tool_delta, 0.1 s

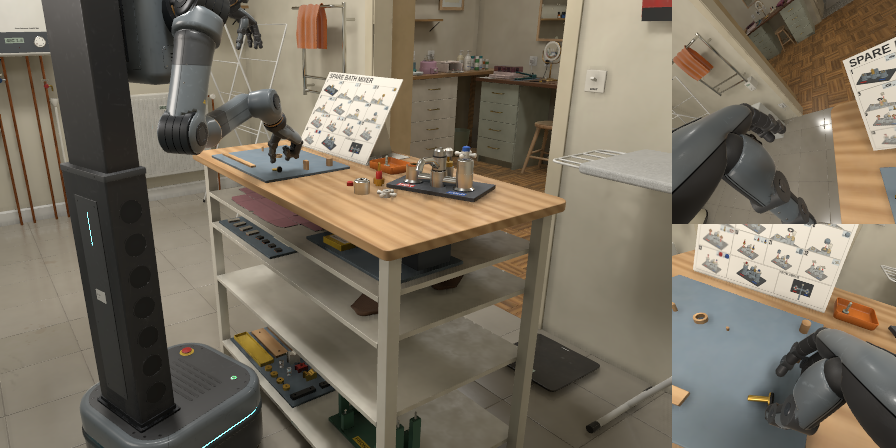R -168 382 1675, -28 92 28, 84 9 53, 22, tips 17 20 124, 26 72 125, 6 44 75, -13 40 67. L -316 70 2123, 0 100 0, -46 0 -89, 96, tips 17 13 122, 29 -106 123, 6 -107 125, -18 -107 121. Base. Camera 1288, 0 34 94, 100 1 0

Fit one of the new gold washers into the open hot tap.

R504499500496482499501t500500500i500500500m500500500r500500500 L500500500 B500500500
